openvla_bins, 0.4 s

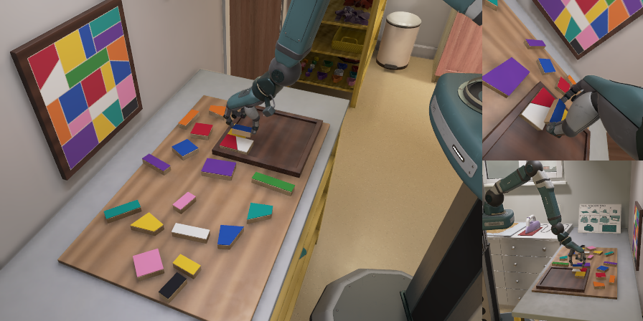R 3 -94 1104, 5 67 74, -92 -26 30, 34, tips 16 13 124, 15 79 125, 6 45 64. Base. Camera 746, 0 -75 -66

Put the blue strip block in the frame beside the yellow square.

132 102 170 135 136 131 50 128 128 128 128 128 128 128 128 128 128 128 128
